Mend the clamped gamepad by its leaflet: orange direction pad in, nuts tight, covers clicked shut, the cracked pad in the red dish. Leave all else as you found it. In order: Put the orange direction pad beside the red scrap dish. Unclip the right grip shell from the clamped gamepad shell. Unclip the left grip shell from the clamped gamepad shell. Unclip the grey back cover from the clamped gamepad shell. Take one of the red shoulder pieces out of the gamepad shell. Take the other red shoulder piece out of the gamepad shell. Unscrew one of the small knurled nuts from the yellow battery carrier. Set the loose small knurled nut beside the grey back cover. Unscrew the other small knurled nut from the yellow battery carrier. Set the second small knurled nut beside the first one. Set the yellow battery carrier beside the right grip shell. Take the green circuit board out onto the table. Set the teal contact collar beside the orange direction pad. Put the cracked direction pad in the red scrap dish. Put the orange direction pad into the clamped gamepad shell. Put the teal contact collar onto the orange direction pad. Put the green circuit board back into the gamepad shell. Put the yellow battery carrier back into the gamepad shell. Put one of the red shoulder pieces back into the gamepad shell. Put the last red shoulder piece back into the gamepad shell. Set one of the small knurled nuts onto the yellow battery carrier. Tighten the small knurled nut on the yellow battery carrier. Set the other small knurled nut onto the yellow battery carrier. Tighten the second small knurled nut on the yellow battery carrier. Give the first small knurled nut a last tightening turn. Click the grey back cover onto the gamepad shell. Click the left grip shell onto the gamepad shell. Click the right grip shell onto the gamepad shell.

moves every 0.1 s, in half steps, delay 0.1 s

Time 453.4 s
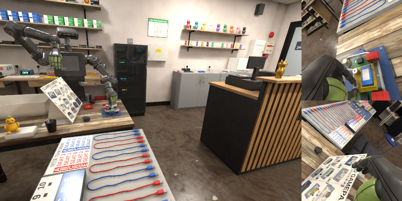C519 R322537531499600500542501409096t515488623i521606624m504606625r487607622l472604602e237471547 L419612538499600501431499572001t514464623i516440624m506456571r490460563l479461557e399582629

L497498497503582501500m500500497r500500497l500500498
L497498499503598501500t504487496m500500497l500500498
L497498497500598500500i502511497m500500497r500500497l500500498
L495498497498598501500i502511496m500500497l500499498
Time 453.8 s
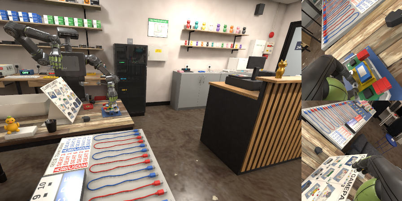C519 R322537532499600500542500409096t515488623i521606624m504606625r487607622l472604602e237471547 L419612538500600502472498596000t514463623i516440624m507456568r491460560l479460554e404577633

L495498497499596503500t503488496i502510496l500500498
L496498499501566502500t501495499i500504499m500500499l501500500
L496496499500528500500t500501500i500499500m500500502r500500501l500501501
L496496501t500502500i500497501
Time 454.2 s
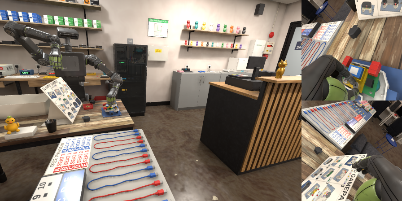C519 R322537531499600500542501409096t515488623i521606624m504606625r487607622l472604602e237471547 L419612537500600501534499594000t514463624i516441624m507456565r491460558l479460552e408571628

Li500497500l500500501
hold
L498498501500498500500
L498498501
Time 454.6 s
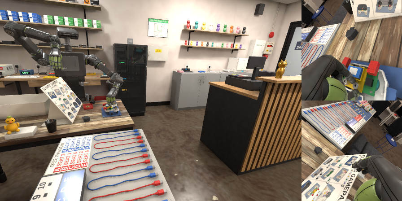C519 R322537531499600500542500409096t515488623i521606624m504606625r487607622l472604602e237471547 L419611537500600501537499593004t514466624i516439624m507456567r491460559l479461554e408571628

hold
L501498502500472500500i499498500
L501500504498432501500
L502498506497408499500i500501500e482538534
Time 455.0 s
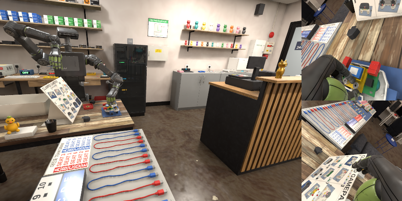C519 R322537531499600500542500409096t515488623i521606624m504606625r487607622l472604602e237471547 L419612537500600501529499596004t514466624i516438624m507456567r491460559l479460554e408571629

L498496507499402498500i500502500
L495496504500400500500t501503501i500500502m500500507r499500507l500501506
L492496501500398500500t501499500i500500501r499500506
L491496499499420498500t502492498i501505498m500500503r499499503l500500502
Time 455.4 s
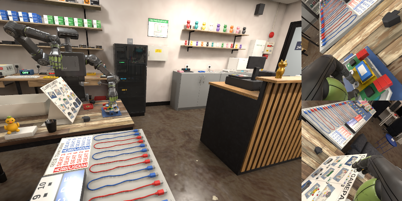C519 R322537531499600500542500409096t515488623i521606624m504606625r487607622l472604602e237471547 L419612538499600501460499592004t514466624i516438625m507456568r491460561l479461555e403579633

L493498498501460497500t502486496i502512496m500500497r500500497l501499498
L497496499502514499500t502484495i502512496m500500497r500500497
L499498498500564500500t502484495m500500497r500500497l501499497
L499498498500592500500m500500497r500500497
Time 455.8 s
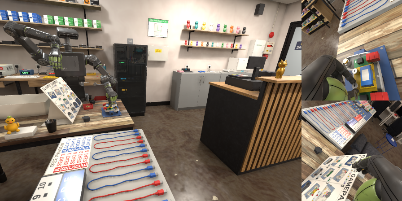C519 R322537531499600500542501409096t515488623i521606624m504606625r487607622l472604602e237471547 L418612538500600502435498576001t514464624i516440624m507456570r490460562l479461556e399582630

L499498498500598500500t503485495l500500498
L497498497501598502500m500500497r500499497l500500498
L495498497501596502500t503487496m500500497l500500498
L495498497498584501500t502492498i501507498m500500498r500500499
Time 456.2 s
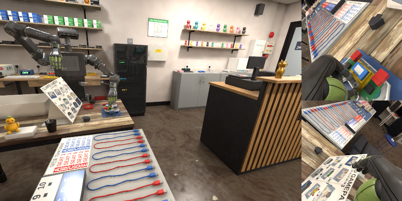C519 R322537532499600500542500409096t515488623i521606624m504606625r487607622l472604602e237471547 L419612537500600502499498600000t514463623i516440624m507456567r490460559l479460554e406574633

L495496497498548501500t500498500i500502500m500500501r500501501l500500501
L498498501500502500500t500501500i500498500m500500502
L499498503500452500500t500502499i500496500
L502498506500418500500e484536533
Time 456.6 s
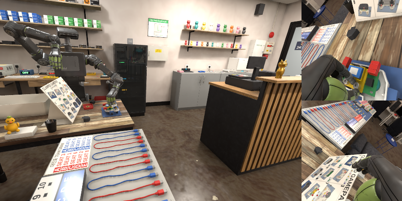C519 R322537531499600500542501409096t515488623i521606624m504606625r487607622l472604602e237471547 L419612536500600500533500594002t514465624i516440625m507456566r490460559l478460554e408571628

L500498506500404500500
L497496505500400500500t501503501i499498501m499500507r500500507l501501506
L494496502499400498500t501498500i499501500r500500506l501501505
L492496501499404498500t501492498i500506498m500500502r500499502l501500502
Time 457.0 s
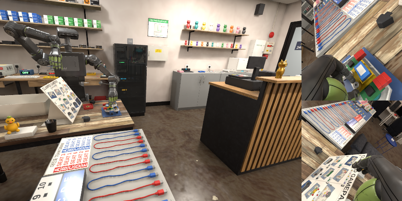C519 R322537531499600500542500409096t515488623i521606624m504606625r487607622l472604602e237471547 L419612538499600501469498595005t515466623i516437625m507456569r490460561l478460555e404578633

L492496501499440498500t501486496i501512496m500500497r500500497l501500497
L495496497499486498500t502486496i502511497r500500497l501500497
L497496497502540499500m500500497r500500497l500500498
L497498499502582499500t504487496m500500497r500500497l500500498
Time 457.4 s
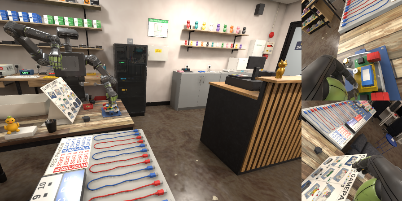C519 R322537531499600500542501409096t515488623i521606624m504606625r487607622l472604602e237471547 L419612538500600501431499573001t513464623i516441624m506456570r490460562l479461556e398583629

L497498499500598500500t504486496i501510497m500500497l500500498
L497498497499598503500m500500497r500499497l500499498
L497498497501596502500i502511496m500500497l500499498
L495498497500596500500t502488496
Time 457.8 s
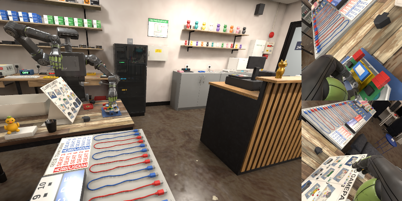C519 R322537532499600500542500409096t515488623i521606624m504606625r487607622l472604602e237471547 L419612537500600501490499599000t514463623i516441624m506456567r490460559l479461554e406576634

L495498497498568501500t501495499i501505499m500500499r500501500
L496496499t500501500i500499500m500500502r500501501l500501501
L499498503500476500500t500502500i499496501
L499498504500430500500t500502499r500500501e492524532
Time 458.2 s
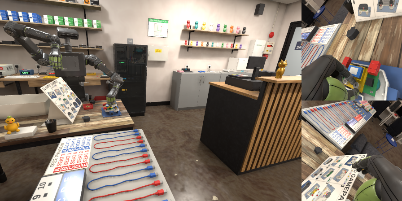C519 R322537531499600500542501409096t515488623i521606624m504606625r487607622l472604602e237471547 L419612536500600500537500593001t514464624i516441624m507456565r491460558l479460553e407571628

L500498506500408500500e479538530
L500498506500402500500i500498500
L497498505499400498500t500498500i500502499
L492498501499398498500t500499500
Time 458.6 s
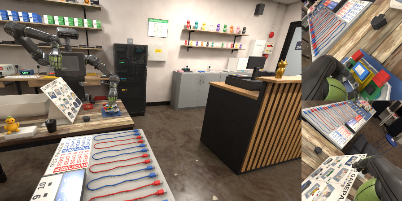C519 R322537531499600500542500409096t515488623i521606624m504606625r487607622l472604602e237471547 L419612538499600501478499597004t514466623i516438625m507456567r491460559l478461553e404577633

L491496499499420498500t501502501i500499501m500500507r499500507l501500506
L494494500501462497500t502497499i500503499m500500506r499499506l501500505
L498496501502514499500t503490497i501509498m500500502r500499502l500499502
L498498501502562499500t502485496i502513496m500500497r500500497l500500497
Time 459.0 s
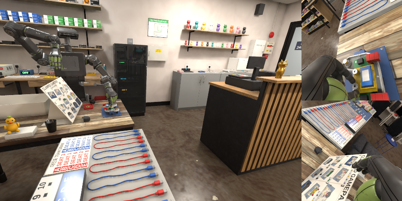C519 R322537531499600500542501409096t515488623i521606624m504606625r487607622l472604602e237471547 L418612538499600501431499572005t514467624i516438625m507456572r490460564l479461558e398583629

L500498500500592500500t501491498i501506499r500500497l501500497
L500498500500602500500t501494499i501505499m500500497r500500497l501499498
L499498498498602501500t500493498i501507498m500500497r500500497l501499498
L499498498498598501500t500491497i502509497m500500497r500499497l500500498
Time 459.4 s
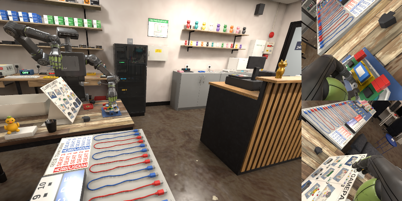C519 R322537532499600500542500409096t515488623i521606624m504606625r487607622l472604602e237471547 L419612537500600502482498598002t516464624i516440625m507456569r490460561l479460555e405577633

L499498498498580501500t500494498i501506498m500500499r500500499l500500499
L499498498500544500500t500499500i500501500m500500501r500500501l500500501
L500498500500498500500t500502500i500497500m500500502
L503498503500448500500t499502500i499496500r500500502
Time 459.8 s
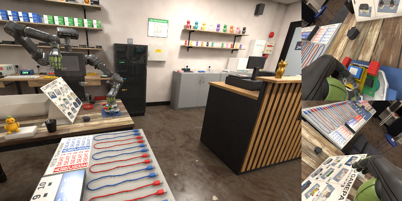C519 R322537531499600500542501409096t515488623i521606624m504606625r487607622l472604602e237471547 L419612537500600500536500593002t517465624i516440625m507456567r490460559l479460554e407571628

L504498505500414500500r500500501e491526537
L500498506499400498500e474542522
L495496504499398498500t499500500i500498501m499500506r500500505l500501505
L492496501500396500500t499495499i500503500m499500505r500500504l500501504
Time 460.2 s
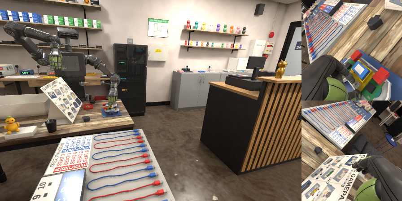C519 R322537531499600500542500409096t515488623i521606624m504606625r487607622l472604602e237471547 L420612538500600501484499599006t516467624i515437624m507456568r490460561l479460555e405577634

L491496499499408498500t500490497i501508498m500500501r500499500l500500501
L491496499499448498500t501486496i502513496m500500497r500500497l501500497
L496496499500498500500t503486495i502511496r500500497
L497498499502550499500t503487496m500500497r500500497l501499498
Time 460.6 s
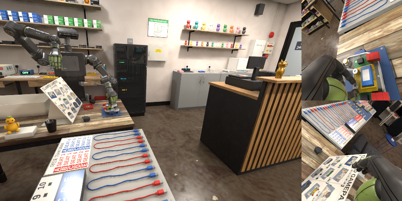C519 R322537531499600500542501409096t515488623i521606624m504606625r487607622l472604602e237471547 L419612538499600501430499572001t513464623i516440624m506456571r490459563l479461557e398583629

L497498497502588499500m500500497r500500497l500499498
L497498497500602500500t503491497i501507498m500500497l500500498
L495498497498602501500t502495499i500503499m500500497r500499497l500500498
L495496497498602501500t503493498i501505498m500500497l500499498e517472475
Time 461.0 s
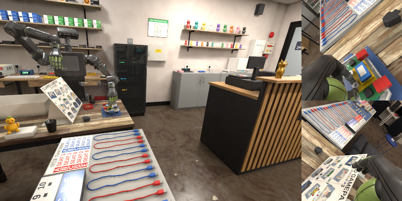C519 R322537532499600500542500409096t515488623i521606624m504606625r487607622l472604602e237471547 L419612538500600502477498597000t514463623i516441624m506456567r491460559l479460554e404578633

L495496497500592500500t502495499i501504499m500500498r500500499l500499499
L497496497498554501500t500498500i501502500m500500501r500501501l500500501
Lt499501499i500499500
Lt499501499i500497500m500500502
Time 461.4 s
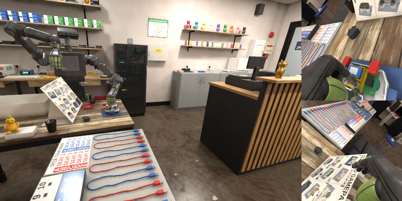C519 R322537531499600500542501409096t515488623i521606624m504606625r487607622l472604602e237471547 L419612536500600500536500593002t515465624i516441624m507456565r491459558l479459553e406572628

Lt499500499
hold
hold
L501498504502458499500
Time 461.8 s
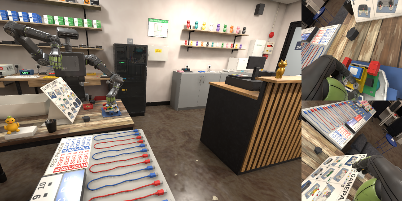C519 R322537531499600500542500409096t515488623i521606624m504606625r487607622l472604602e237471547 L419611536500600500537500593004t514466623i516439624m507456567r491460559l479460554e406572628

L504500505502418499500i499498501
L500498506500404500500t500502500i499501500m500500501r500500501l500501501
L496496506500402500500t501503501i499498501m500500508r499500507l500501506
L492496503500400500500t501500501m500500507
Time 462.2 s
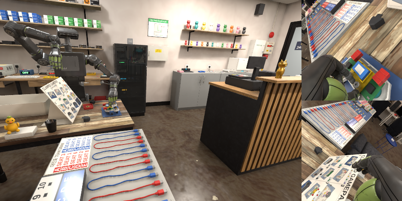C519 R322537531499600500542500409096t515488623i521606624m504606625r487607622l472604602e237471547 L420612538500600502481498598005t514467623i516438624m507456567r491460559l478460554e406576633

L491496499499400498500t502494499i501504499m500500503r500499503l501500503
L493496498499432498500t501488497i501510497m500500497r500499497l501499497
Lt500502501i500502501m500500501r500500501l500500501
L497496499500530500500t501501500i499497501
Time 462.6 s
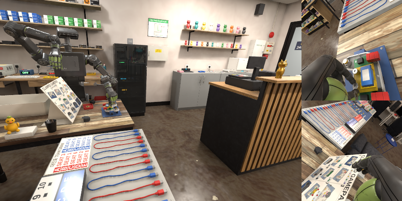C519 R322537531499600500542501409096t515488623i521606624m504606625r487607622l472604602e237471547 L418612538499600501431499572002t514465623i516440624m507457571r490459563l479460557e399582629

L497498499502576499500t502494498i500502499m499500502r500500502l500500501
L500500500502596499500t502487496i502509496m500500497r500500497l501500497
L502498499501598502500t501486496i502512496r500500497l501499497
L499498498501598502500m500500497r500500497l501499497
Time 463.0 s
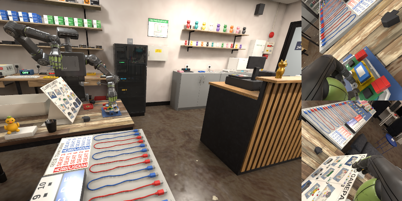C519 R322537532499600500542500409096t515488623i521606624m504606625r487607622l472604602e237471547 L419612537501600502477498597001t516464623i516440624m506457572r490460563l479461557e404577633

L497498499501596502500m500500497r500500497l501499498
L499496498498574501500t499494498i501505498m500500499r500500499l500500499
L499498498498536501500t499500500i500500499m500500501r500500501l500501501
L500498500500486500500t498501500i500498500
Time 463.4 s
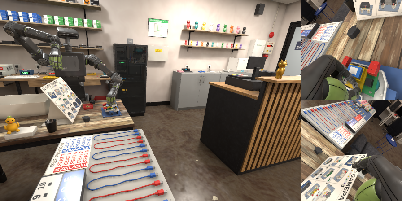C519 R322537531499600500542500409096t515488623i521606624m504606625r487607622l472604602e237471547 L419612537500600501536499593001t519464624i516440624m507457569r490460561l479460555e408571629

L501498502500438500500e493522528
L502496506499412498500e482536534
L500496506499404498500
L497496503497400499500t498501500i499497501m500500504r500500504l500500503
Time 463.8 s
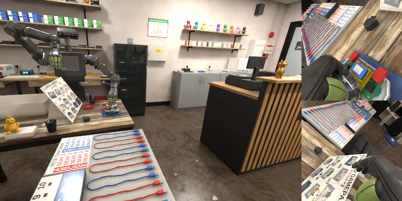C519 R322537531499600500542500409096t515488623i521606624m504606625r487607622l472604602e237471547 L420612538500600502490498600003t517466624i516438624m507456571r490460562l479461556e406575633

L492496501499398498500t499496499i500502500m500500502r500500502l500500502
L489496499499414498500t500490497i501507498m500500498r500499498l500499499
L491496499499454498500t502486496i502512497r500500497l501500497
L496496499500502500500t502486496i501510497r500500497l501499497
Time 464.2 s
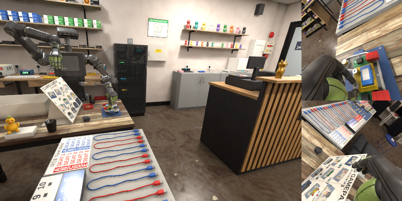C519 R322537531499600500542501409096t515488623i521606624m504606625r487607622l472604602e237471547 L419612538499600501432499573001t514464623i516440624m507456571r490459563l478460557e399582630

L497496497500554500500t503487496m500500497r500500497l501499498
L497498497502588499500t503486496i501510497m500500497l500500498
L497498497500600500500t503490497i501507498m500500497r500500497l500500498
L497498497501600502500t503493498i501505499m500500497r500499497l500500498
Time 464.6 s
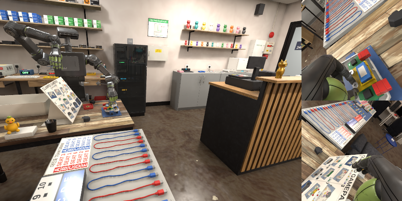C519 R322537532499600500542500409096t515488623i521606624m504606625r487607622l472604602e237471547 L419612538500600502468498595000t514462623i516440624m507456567r490459560l479460554e403579633

L495498497501596502500t502492498i501506498m500500497l500499498
L495498497500588500500t500493498i501505498m500500498
L495498497498556501500t499497499i501502499m500500501r500501501l500500501
L496498499499514503500t498501500i500499500m500500502
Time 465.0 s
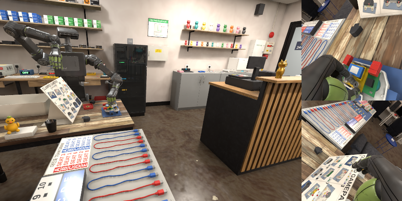C519 R322537531499600500542501409096t515488623i521606624m504606625r487607622l472604602e237471547 L419612537501600501533499594000t516463624i516441624m507456565r490458557l478459552e407572629

L499498503501462502500t499502500i500496501
L499498504502422499500e488530534
L500498506499404498500
L498498507499402498500t500498500i500501500e472540510
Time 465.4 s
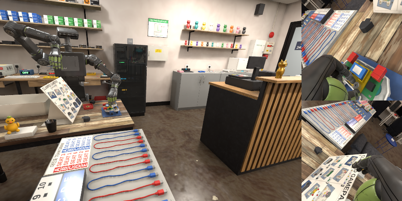C519 R322537531499600500542500409096t515488623i521606624m504606625r487607622l472604602e237471547 L419612537500600502499498600004t515466624i516438625m507456566r490460559l478459553e407574632

L495498504500400500500t500497499i500502499
L490496501500400500500t500501500i499501500m499500508r500500508l501502506
L491496499499432498500t500498499r500500507
L494496500501476497500t501492498i500504499m500500504r499500504l500501503
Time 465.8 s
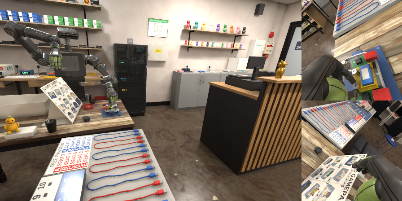C519 R322537531499600500542500409096t515488623i521606624m504606625r487607622l472604602e237471547 L418612538498600501434498576004t514466624i516439625m506457570r491460562l479461556e400582630

L498498501501530497500t502485496i502511497m500500497r499499498l500499498
L500498500502574499500m500500497r500500497l501500497
L500498500501594502500m500500497r500500497l501499497
L499498498501598502500t501489496m500500497r500500497
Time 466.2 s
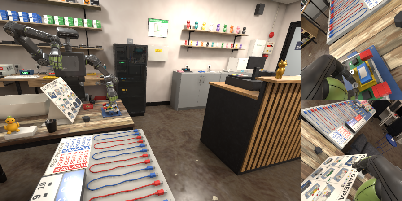C519 R322537531499600500542500409096t515488623i521606624m504606625r487607622l472604602e237471547 L419612538500600502460498592000t515463624i516440625m506457570r490460562l479461556e401580632

L499498496500598500500t500493498i501506498l500500498
L497498497500598500500t498498499i500501499m500500498r500500498l500500498
L497498499498574501500t499498500r500500499l500500499
L497498499t499499500i500501500m500500501r500500501l500500501
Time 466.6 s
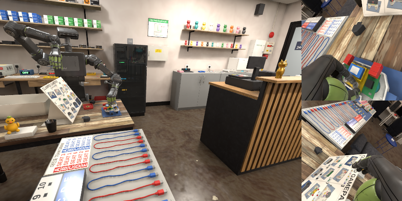C519 R322537531499600500542500409096t515488623i521606624m504606625r487607622l472604602e237471547 L419612537500600502529498596002t517465624i516439624m507456568r490460560l479460554e407573630

L500498500500482500500t500501500i500498501m500500502
L501498504500436500500t501502499i500496500
L500498506500410500500i500496500
L498498507499402498500e482532521
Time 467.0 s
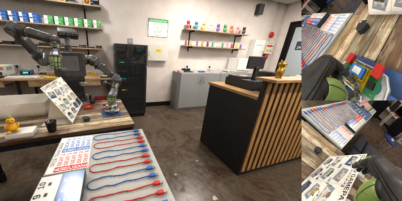C519 R322537531499600500542500409096t515488623i521606624m504606625r487607622l472604602e237471547 L420612537500600502506498600005t516466624i516438624m507456569r490460561l478460555e407573631

L495498504499400498500t499500500m500500505r500500505l500501505
L492496501498400501500t499496499i500504499m500500503r500500504l501500503
L491496499497418499500t499492499i500506499m500500499r500499500l501499500
L493496498499458498500t501488497i501510498r500500497l501499497
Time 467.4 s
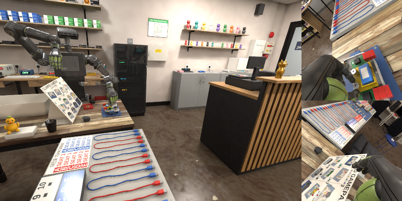C519 R322537531499600500542500409096t515488623i521606624m504606625r487607622l472604602e237471547 L419612538499600501439498579004t515466624i516437624m507457573r490460565l479461558e402580632

L496496499502508499500t502487496i501509497m500500497r500500497
L497498499502558499500t503487496i501509497m500500497r500500497l500500498
L499498498502590499500t503489497m500500497l500500498
L499498498501598502500i501508498m500500497r500500497l500500498
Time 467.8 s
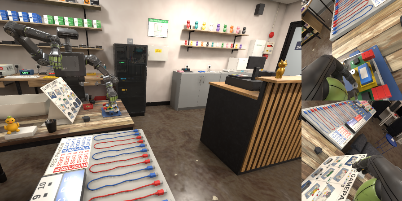C519 R322537531499600500542500409096t515488623i521606624m504606625r487607622l472604602e237471547 L419612538500600502453498588000t514464623i516440624m507456568r490460561l479460555e402580632

L497498497501598502500t502488496i502510497m500500497r500499497l500499498
L495498497500596500500m500500497l500499498
L493496498499586503500t500492497i501507498m500500498r500500499l500500499
L493496498499552503500t499498499i500502499m500500501r500501501l500501501
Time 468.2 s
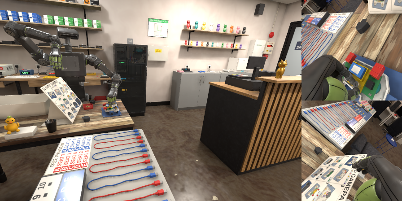C519 R322537531499600500542500409096t515488623i521606624m504606625r487607622l472604602e237471547 L420612537501600502522498597000t516462623i516441624m507456564r490459558l478459552e408572632

L496496499t500502500i500498500
Lt500502500i500497500m500500502
hold
hold
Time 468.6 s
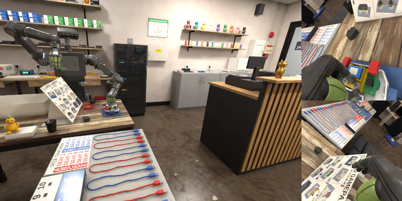C519 R322537531499600500542500409096t515488623i521606624m504606625r487607622l472604602e237471547 L419611536500600501537500593004t516466624i516439624m507456566r491460559l478460553e408571628

hold
Li500499500
Lt500499500
L498498501500490500500
L499498503499456498500
L500498506499420498500e487530536
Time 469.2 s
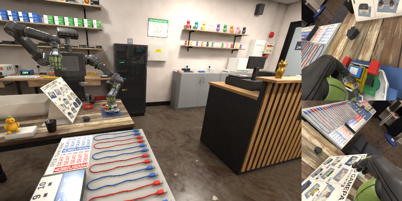C519 R322537531499600500542500409096t515488623i521606624m504606625r487607622l472604602e237471547 L419612536500600501534499594004t516466624i516438624m507456566r491460559l478460553e408571628

L500496506500406500500i500503500
L497496505498402501500t499503501i499499502m499500508r500500507l501501506
L494496502499400498500
L489496499499402498500t500497499i500499500
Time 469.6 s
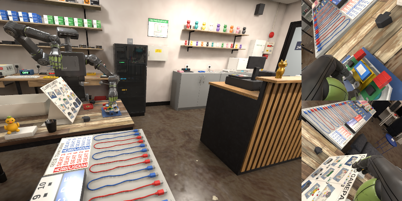C519 R322537531499600500542500409096t515488623i521606624m504606625r487607622l472604602e237471547 L420612538499600501470498596004t516466624i516439624m507457568r491460560l479461555e404577634

L491496499499436498500t500490497i501507497m500499500r499499500l500499500
L494498500500482500500t501484495i502514495m500500497r500500497l500500497
L497498499502536499500t502483495r500500497l501500497
L499498498502578499500m500500497r500500497l501500497
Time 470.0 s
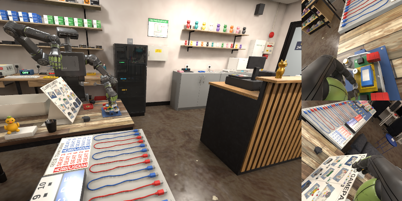C519 R322537531499600500542501409096t515488623i521606624m504606625r487607622l472604602e237471547 L418612538500600501431499573001t514464624i516440624m506456572r490460564l479461558e399582629

L497498499501596502500m500500497r500500497l501499498
L497498497499598503500t501486495m500500497l500500498
L497500497500596500500i502512496m500500497r500500497l500500498
L495498497500596500500t499487496
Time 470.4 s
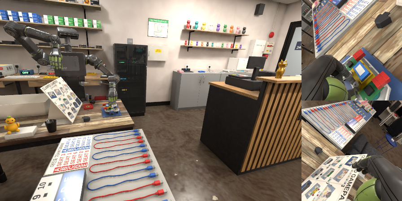C519 R322537532499600500542500409096t515488623i521606624m504606625r487607622l472604602e237471547 L419612538500600502488498599000t516463624i516440624m506456569r490460560l479460555e406575634

L495498497500572500500t500494498i501505498m500500499r500500499
Lt500501500i500499500m500500502r500500502l500500501
L496498501500480500500t500502499i500497500m500500502r500500502
L499498504500436500500t499501499i500496500e491526530
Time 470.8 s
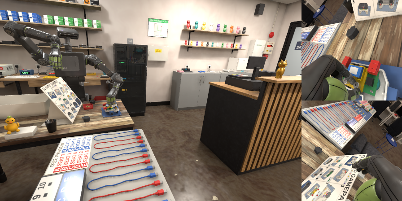C519 R322537531499600500542501409096t515488623i521606624m504606625r487607622l472604602e237471547 L419612537501600501536499593002t517465624i516440624m506456567r491460559l479461554e408570628

L502498506498410501500e481540532
L500498506498402501500i500501500
L497496503500400500500t498503501i499499502m500500505r499500506l500500505
L492496501499398498500
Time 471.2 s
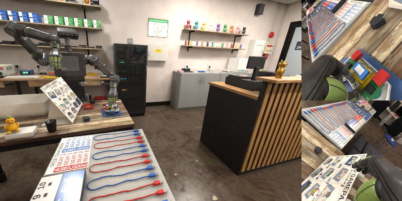C519 R322537531499600500542500409096t515488623i521606624m504606625r487607622l472604602e237471547 L420612538499600501480499598004t516466623i516437624m506456569r491460561l479461555e405577634

L491494499499416498500i500501501
L494496500501458497500t500498500r500500501
L496498501501508497500t501492498i501507498m500500499r500499498l501500499
L498500501502558499500t502486496i502512496m500500497r500500497l501500497
